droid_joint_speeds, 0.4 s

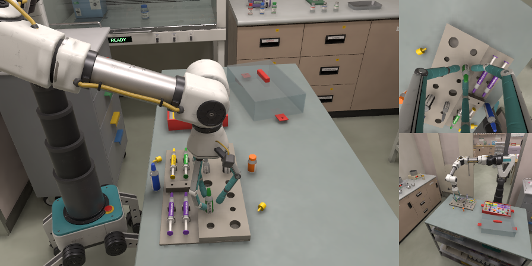R joints 63 96 -85 81 -84 68 6, 342 -654 56, 0 0 -100, -93 38 0, 30, tips 0 -21 200, 18 11 200, -19 11 199. Torso joints 462. Base. Camera 151 -1183 629, 26 78 -57, 94 -34 -4

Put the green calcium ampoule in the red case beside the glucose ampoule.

[0.00, 0.00, 0.00, 0.00, 0.00, 0.00, 0.00, 0.89, 0.000, 0.017, 0.000, -0.008, -0.006, 0.000, 0.008, -0.004, 0.000, 0.000, 0.000, 0.000, 0.000]
